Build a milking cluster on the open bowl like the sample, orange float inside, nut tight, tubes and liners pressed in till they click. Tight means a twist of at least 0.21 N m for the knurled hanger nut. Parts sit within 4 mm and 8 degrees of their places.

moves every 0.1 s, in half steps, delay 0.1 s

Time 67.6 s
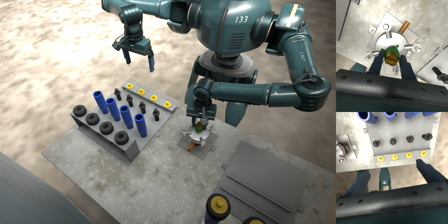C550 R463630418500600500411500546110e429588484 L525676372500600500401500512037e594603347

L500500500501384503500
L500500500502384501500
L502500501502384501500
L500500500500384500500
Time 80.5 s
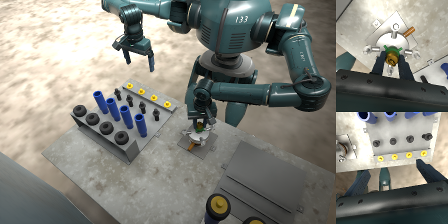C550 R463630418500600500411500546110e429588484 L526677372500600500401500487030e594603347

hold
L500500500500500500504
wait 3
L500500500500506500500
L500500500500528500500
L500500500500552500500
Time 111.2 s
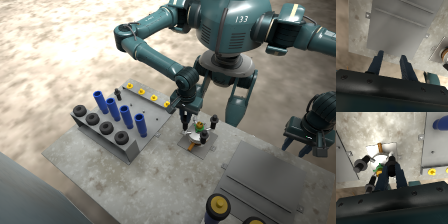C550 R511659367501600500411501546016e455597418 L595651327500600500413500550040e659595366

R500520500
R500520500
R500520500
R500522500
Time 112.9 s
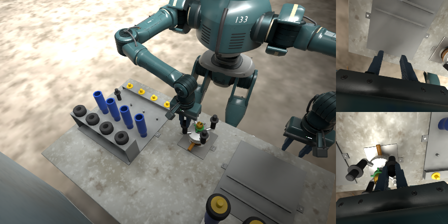C550 R510666367501600500411501546016e455601418 L595651327500600500413500550040e659595366

R500496500500500500512
hold
hold
hold
hold
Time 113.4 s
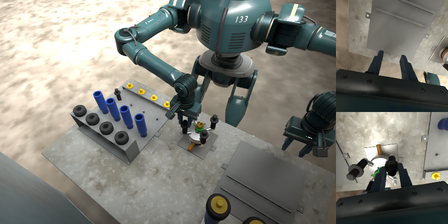C550 R510666367501600500411501546028e455601418 L595651327500600500413500550040e659595366

hold
R500476500
R499452502
R491442507
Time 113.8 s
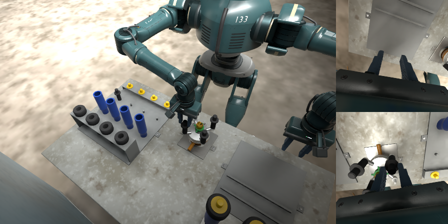C550 R510663367501600500411501546028e455600418 L595651327500600500413500550040e659595366

R481452516
R457470533
R436486551500502500503
R420502564e439494575
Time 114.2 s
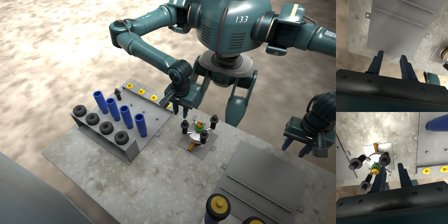C550 R504654372501600500412501547028e450595422 L595651327500600500413500550040e659595366

R416512569502502501500
R416518569502502501500
R416520569
R414520570500504500500
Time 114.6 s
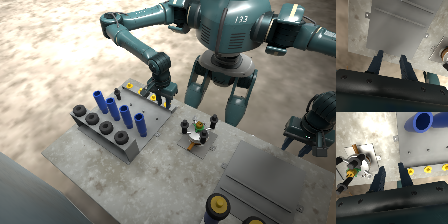C550 R487657386501600500412501548031e438595440 L595651327500600500413500550040e659595366

R414520570502504501503
R414520568
R416520569502502501500
R416518569e488504605
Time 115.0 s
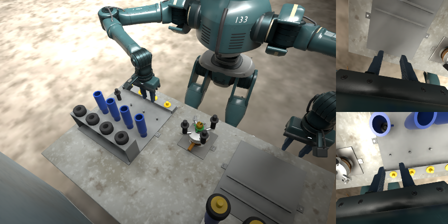C550 R469661400501600500413501550034e430598461 L595651327500600500413500550040e659595366

R414518570500502500500e497502604
R414518570500504500500e503504599
R414520568499504502503
R416518569
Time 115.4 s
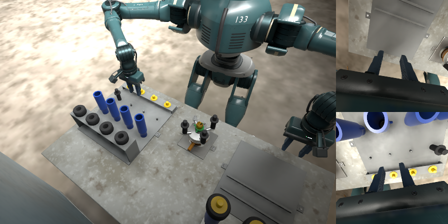C550 R451664414501600500414501552034e428599483 L595651327500600500413500550040e659595366

R416520569502502501500
R416520569
R417520567500502500500
R425524561499502502500
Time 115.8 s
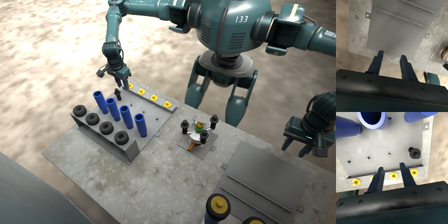C550 R433669428501600500415501552037e432600500 L595651327500600500413500550040e659595366

R435530552501502503503
R453538538502502501500
R470538523
R488526510
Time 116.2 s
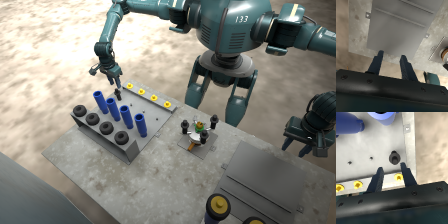C550 R421675437500600500416500554040e435601508 L595651327500600500413500550040e659595366

hold
hold
hold
hold
R499512497500500500497
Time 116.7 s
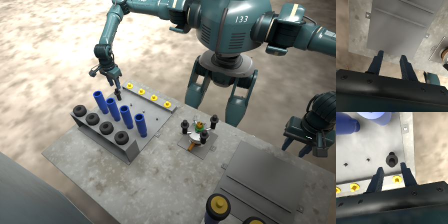C550 R420678438500600500416500554040e435601509 L595651327500600500413500550040e659595366

R499526497500500500492
R498534499
R498532499499500502495
R500532500
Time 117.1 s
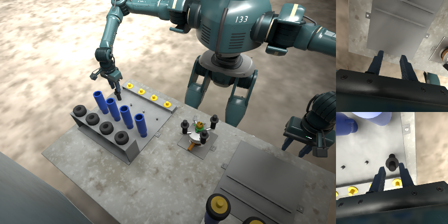C550 R419683438500600500416500554028e434601507 L595651327500600500413500550040e659595366

R502528501500500500500
R499518502
hold
R500500500
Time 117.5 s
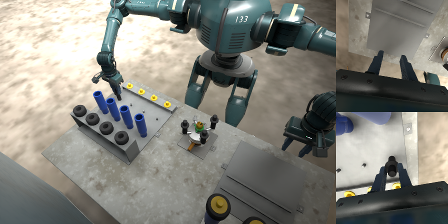C550 R419688438500600500416500554027e434602505 L595651327500600500413500550040e659595366

R501500498500500500481
hold
R500500500
hold
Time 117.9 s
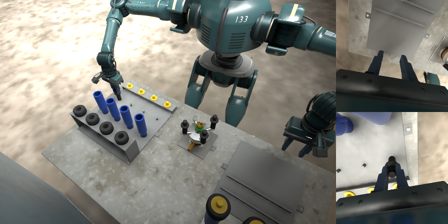C550 R419688437500600500416500554017e433602505 L595651327500600500413500550040e659595366

hold
hold
R500476500
R503454497
R519442490
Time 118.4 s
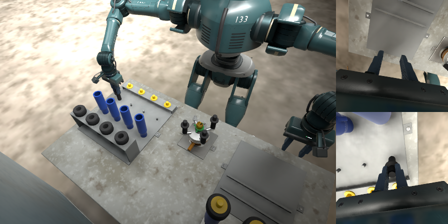C550 R419686438500600500416500554016e434602506 L595651327500600500413500550040e659595366

R538446480
R561454468
R580462458
R589470450
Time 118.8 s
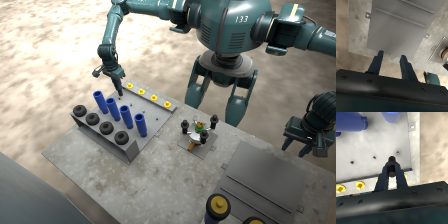C550 R427675434500600500416500554016e434601507 L595651327500600500413500550040e659595366

R594476450e481496448 Le499500502
R594480450e479494436
R594478450e482494429
R596480451e484496419
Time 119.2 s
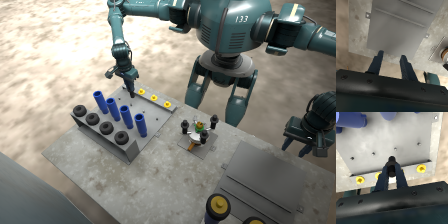C550 R446669424500600500416500554016e431600496 L595651327500600500413500550040e659595366

R595478448e487494411
R595478448e492494403
R594478450e501490396
R596478451
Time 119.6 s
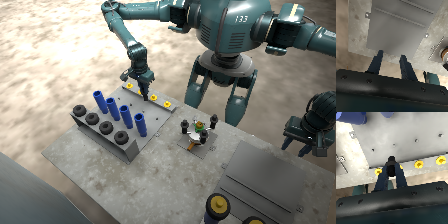C550 R466665414500600501416500554016e428599478 L595651327500600500413500550040e659595366

R594480450
R595478448
R594478450
R596478451
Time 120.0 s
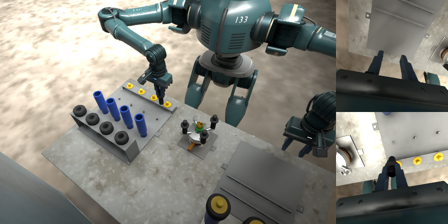C550 R486661404500600501416500554016e431597455 L595651327500600500413500550040e659595366

R594480450e550484397
R594480450
R591480451
R585488455
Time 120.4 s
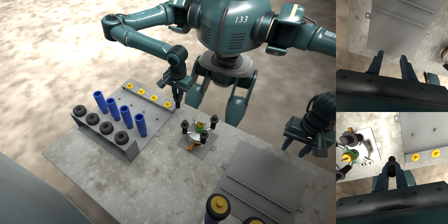C550 R506656394500600501416499554016e442595433 L595651327500600500413500550040e659595366

R573500459
R553516473
R530526483
R511520493
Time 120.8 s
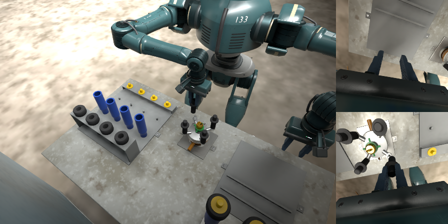C550 R521656386500600501416499554016e454595419 L595651327500600500413500550040e659595366

R503508499
hold
hold
R499512502
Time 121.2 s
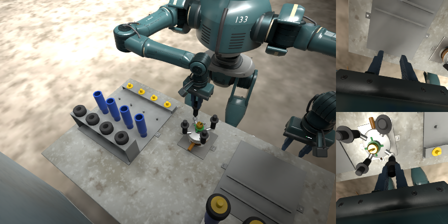C550 R523659386501600501416500554016e455597418 L595651327500600500413500550040e659595366

R501524503501500498500
R501526503
R500520500
R500518500
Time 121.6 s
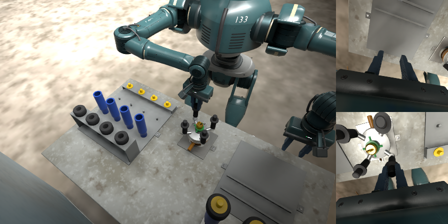C550 R523662386501600501416500554016e455599418 L595651327500600500413500550040e659595366

R500522500
R499522502
R500522500
R500522500
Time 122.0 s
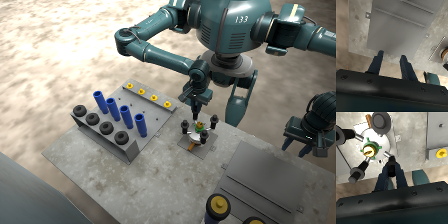C550 R523666386501600501416501554016e455601418 L595651327500600500413500550040e659595366

R500530500
R499532502
R499532502
hold
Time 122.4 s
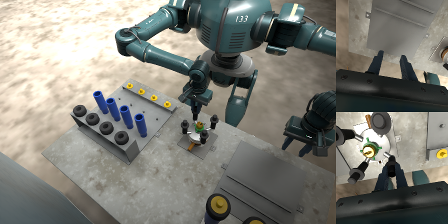C550 R523667386501600501416501554016e455601418 L595651327500600500413500550040e659595366

hold
R499522502
R499514502
R500506500
R500498500
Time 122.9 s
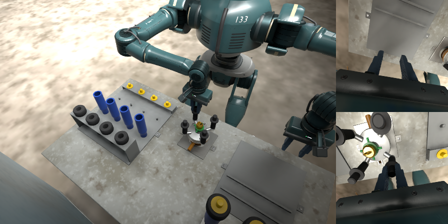C550 R523667386501600501416501554016e455601418 L595651327500600500413500550040e659595366

hold
R500496500
hold
hold
R500500500500500500500
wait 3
R500500500500500500512
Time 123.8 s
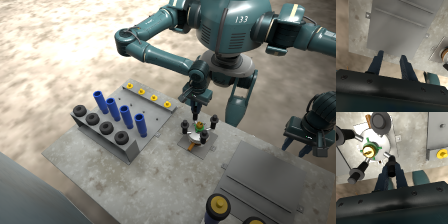C550 R523667386501600501416501554016e455601418 L595651327500600500413500550040e659595366

hold
hold
hold
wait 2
R500472500
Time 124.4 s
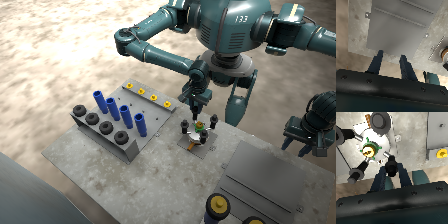C550 R523667386501600501416501554028e455601418 L595651327500600500413500550040e659595366

R497446501
R487438499
R469450497500500500508
R439466492
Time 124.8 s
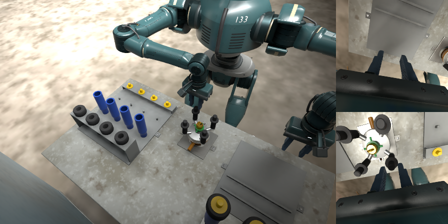C550 R522658386502600500416501554028e454597419 L595651327500600500413500550040e659595366

R410480489500500500511
R391496489
R387504487502500501506
R385510486
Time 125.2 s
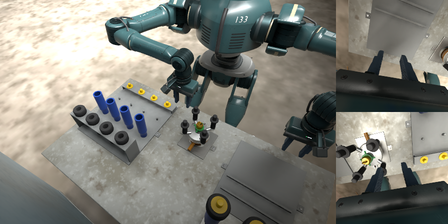C550 R505653384502600500416501554044e444595429 L595651327500600500413500550040e659595366

R385510486499500502507
R385510486
R387510487499500502506
R395516488
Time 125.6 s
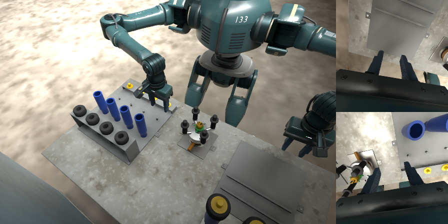C550 R481655380501600500416501554057e437597441 L595651327500600500413500550040e659595366

R409524491
R434532492e494506515
R462536494499500502500
R482524497
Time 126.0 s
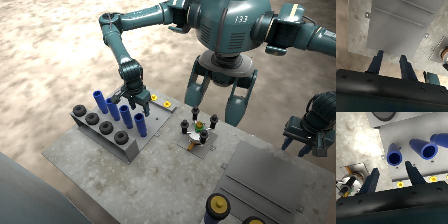C550 R463660378501600500416501554063e434599448 L595651327500600500413500550040e659595366

hold
hold
hold
hold
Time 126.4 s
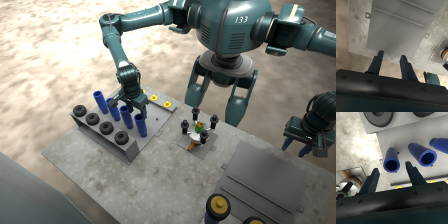C550 R460663378500600500416500554063e434599448 L595651327500600500413500550040e659595366

hold
R502518501
R503536499500500500494
R502548501
R500548500500500500494
